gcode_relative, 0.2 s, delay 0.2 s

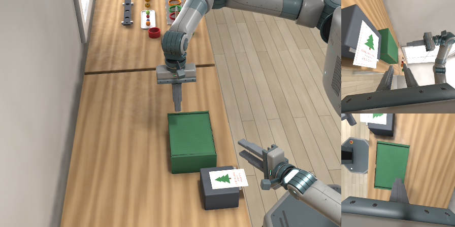R 648 -27 181, 0 0 -100, 100 -1 0, 0. L 447 162 142, 51 -84 -18, 10 -15 98, 34. Base. Camera 691 1302 1227, -1 -78 -63, -100 5 -5

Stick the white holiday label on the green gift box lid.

T1 G91 G1 X0.0 Y0.0 Z0.0 A0.0 B0.0 C0.0 S0.3
T2 G91 G1 X-6.3 Y6.7 Z-5.1 A-1.9 B-0.4 C2.6 S34.1
